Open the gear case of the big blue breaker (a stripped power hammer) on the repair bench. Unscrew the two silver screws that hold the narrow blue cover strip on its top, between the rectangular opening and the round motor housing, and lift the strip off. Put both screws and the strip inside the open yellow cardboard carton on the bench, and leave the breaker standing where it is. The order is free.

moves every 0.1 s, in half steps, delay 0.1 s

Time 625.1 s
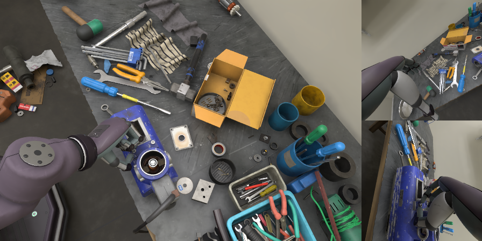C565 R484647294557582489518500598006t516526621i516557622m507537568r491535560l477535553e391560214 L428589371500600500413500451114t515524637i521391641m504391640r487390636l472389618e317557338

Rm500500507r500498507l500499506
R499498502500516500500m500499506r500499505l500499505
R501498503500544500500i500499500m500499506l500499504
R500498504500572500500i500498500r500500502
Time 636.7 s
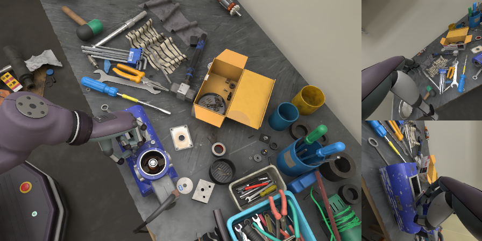C565 R483646294547582466558500582000t518532620i517553622m507536566r491535558l478535552e393561221 L428589372500600500413500451114t515524637i521391641m504391640r487390636l472389618e317557338

R500502493502434501500t500506499i501495498m500501500r500501500l500500501
R500500493500436500500t500505499i501496499r500500501l500500501
R499500495500454500500t500502500i500499500
R500500496500472500500t500499500i500501500r500499500l500500499
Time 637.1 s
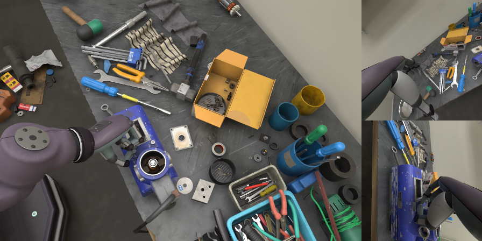C565 R484647295555582485526500597000t517533620i517553622m507537566r491536558l477535553e391560215 L428589372500600500413500451114t515524637i521391641m504391640r487390636l472389618e317557338

Rt500496501i500503499m500499500r500500499
R501500498t500495502i500504499
Ri499503500
Rt500496501
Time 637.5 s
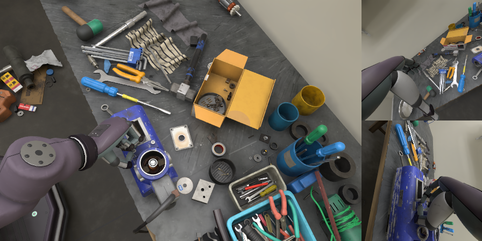C565 R484647295556582490518500598001t517531620i517557621m507537566r491536557l477535552e391560214 L428589372500600500413500451114t515524637i521391641m504391640r487390636l472389618e317557338

Rt500496501
R499500497500506500500t500496500
R500500500500530500500
R502500501500560500500t501497501
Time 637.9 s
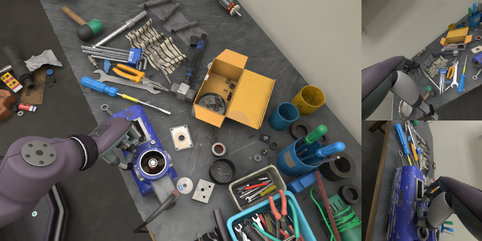C565 R484647295556582489520500598004t517528620i516557621m507537566r491536557l477535552e391560215 L428589372500600500413500451114t515524637i521391641m504391640r487390636l472389618e317557338

R502498504500582500500
R501498503500594500500t500501500
R501498503498596499500
R499498502498598499500t500502500
